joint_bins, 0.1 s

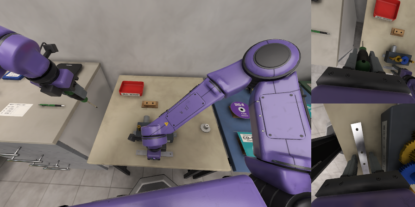R joints 120 16 58 133 81 64 10, 274 -28 12, 0 0 -100, 98 -19 0, 36. L joints 153 60 51 119 83 94 11, 460 235 254, 30 -7 -95, -20 -98 0, 35. Torso joints 665. Base. Head -8 52. Camera 125 -11 574, 61 -9 -79, -15 -99 0

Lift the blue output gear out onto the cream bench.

132 133 132 130 133 132 123 99 128 128 128 128 128 128 128 69 128 128 128 128 128 128
